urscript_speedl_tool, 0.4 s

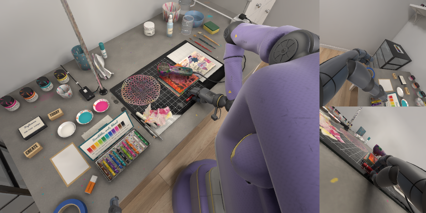R 198 709 481, -29 90 32, -63 -43 65, 12, tips 23 54 94, 26 82 107, 7 82 107. L -109 384 -26, -58 45 68, 63 -28 72, 83, tips 17 11 104, 26 -92 107, 7 -92 107. Camera 713, 2 85 53, 100 -2 0

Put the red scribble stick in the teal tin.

speedl(in_tool([0.000, 0.000, 0.000, 0.00, 0.00, 0.00]), a=5) # right
rq_move(226) # right
set_thumb([-0.005, -0.005, 0.004]) # right
set_index([0.000, -0.017, 0.000]) # right
set_middle([0.000, -0.017, 0.000]) # right
speedl(in_tool([0.000, 0.000, 0.000, 0.00, 0.00, 0.00]), a=5) # left
rq_move(0) # left
set_thumb([0.000, 0.000, 0.000]) # left
set_index([0.000, 0.000, 0.000]) # left
set_middle([0.000, 0.000, 0.000]) # left
